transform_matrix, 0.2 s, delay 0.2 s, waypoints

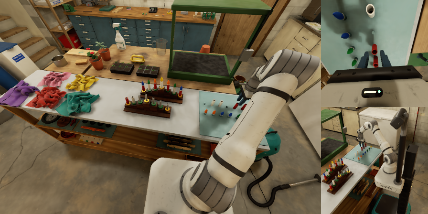R 597 -323 84, 0 0 -100, 100 -7 0, 34. Base. Camera -2 159 707, 62 7 -79, 11 -99 0
matrix: 0.073 0.997 -0.003 0.597 0.997 -0.073 0.003 -0.323 0.003 -0.003 -1.000 0.084; gripper: 0.034
base: 0.000 0.000 0.000

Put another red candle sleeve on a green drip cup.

matrix: 0.066 0.998 0.003 0.597 0.998 -0.066 0.007 -0.323 0.008 0.003 -1.000 0.059
base: 0.001 0.000 0.000
